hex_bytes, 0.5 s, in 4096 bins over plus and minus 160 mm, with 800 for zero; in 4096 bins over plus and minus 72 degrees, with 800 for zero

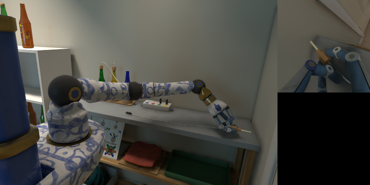R 450 382 757, 60 63 -49, -45 77 45, 26, tips 0 28 102, 17 4 144, -16 3 143. Base. Camera 424, 1 28 96, 100 -2 0

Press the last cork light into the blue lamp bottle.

8108FF2BF71A727A80EC3800800800800800800800800800800800800
